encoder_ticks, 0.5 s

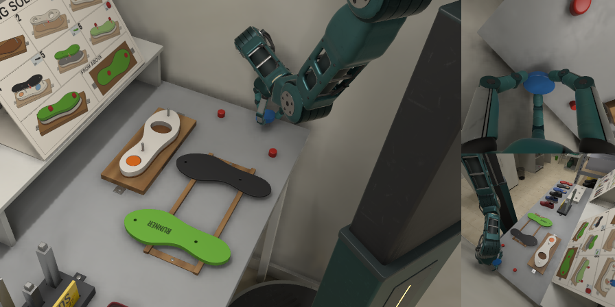R joints 9 16 76 -39 -105 -73, 434 -124 38, 2 -2 -100, 52 86 -1, 43, tips 0 -29 152, 25 15 152, -27 16 152. Torso joints 779. Base. Camera -366 593 934, 57 -43 -71, -54 -84 8
2147,2228,2914,1606,858,1218,43,0,-29,152,25,15,152,-27,16,152,779,0,0,2048

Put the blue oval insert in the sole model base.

2100,2094,3171,1560,952,1140,28,0,-14,147,6,4,144,-8,5,144,779,0,0,2048
